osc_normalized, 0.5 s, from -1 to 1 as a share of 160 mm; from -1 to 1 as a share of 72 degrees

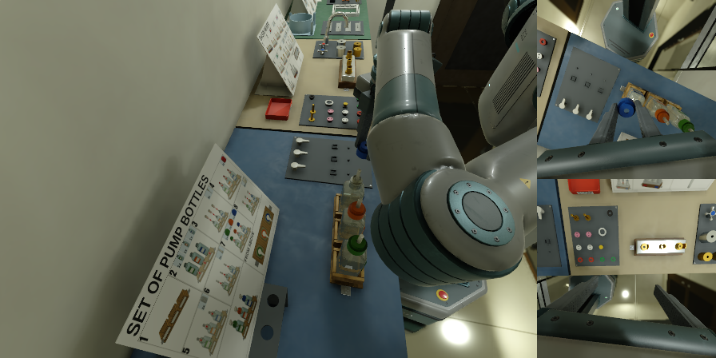R 440 -382 277, 0 0 -100, 0 -100 0, 128. L 410 244 222, 0 0 -100, -68 74 0, 39. Base. Camera 441 742 662, 28 -58 -77, -93 -36 -7

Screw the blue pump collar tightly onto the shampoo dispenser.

[-0.001, 0.002, 0.001, 0.000, 0.000, 0.000, -1.00, 0.004, 0.167, -0.026, 0.003, 0.000, 0.229, 0.55, 0.000, 0.000, 0.000]
